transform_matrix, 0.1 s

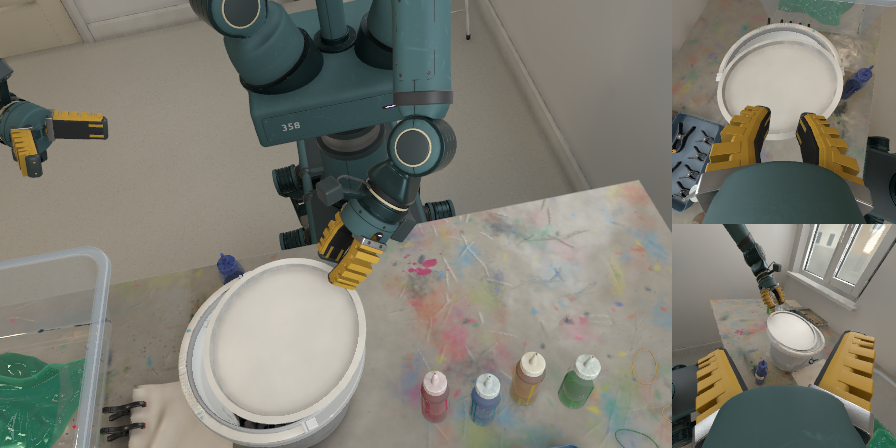R 406 -399 1123, 56 82 -15, 80 -47 37, 87. L 601 -74 1006, 27 -67 -69, -96 -17 -21, 32. Camera 1036 -52 1666, -60 -2 -80, 15 98 -13
right matrix: -0.229 0.799 0.555 0.406 0.327 -0.474 0.817 -0.399 0.917 0.369 -0.153 1.123; gripper: 0.087
left matrix: -0.019 -0.962 0.272 0.601 -0.726 -0.174 -0.666 -0.074 0.688 -0.210 -0.695 1.006; gripper: 0.032

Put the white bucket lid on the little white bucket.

left matrix: 0.124 -0.946 0.299 0.603 -0.671 -0.302 -0.677 -0.077 0.731 -0.117 -0.673 1.008; gripper: 0.030
